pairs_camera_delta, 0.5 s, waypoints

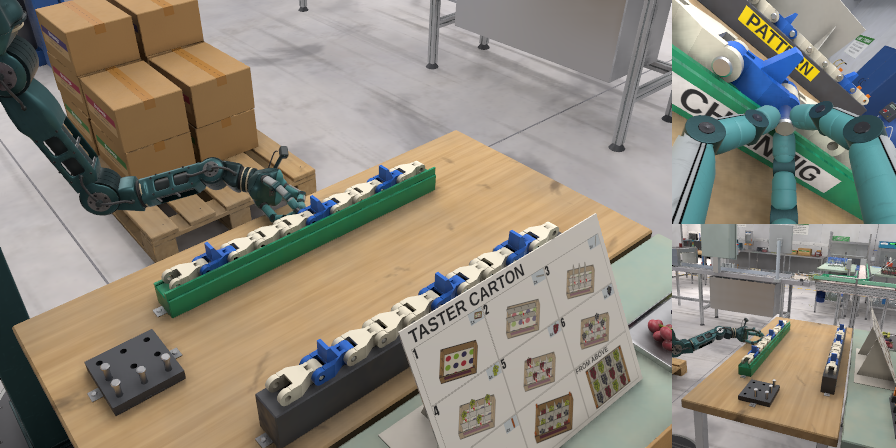R -90 -34 1506, 61 44 -66, -79 24 -57, 10, tips 0 -12 152, 12 7 152, -12 7 152. Base. Camera 921, -4 -80 -59

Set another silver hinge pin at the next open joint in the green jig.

position x=+1 y=+1 z=-1 rotation rx=+0.1 ry=+0.0 rz=+0.0 grip=+5 thumb thumb_x=+0 thumb_y=-3 thumb_z=+0 index index_x=+3 index_y=+2 index_z=+0 middle middle_x=-3 middle_y=+2 middle_z=-1 | base forward=+0 left=+0 turn_left=+0.0
